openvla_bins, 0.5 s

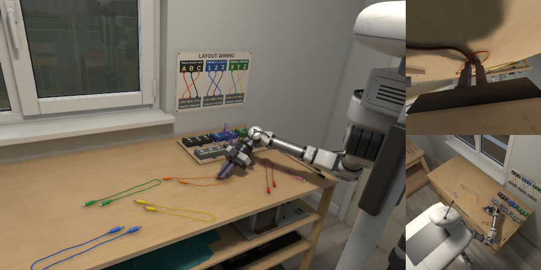R 77 163 1104, -65 74 -19, 62 37 -69, 11. Base. Camera 616, 7 -91 -41

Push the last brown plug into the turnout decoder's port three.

132 99 126 140 129 112 0 128 128 128
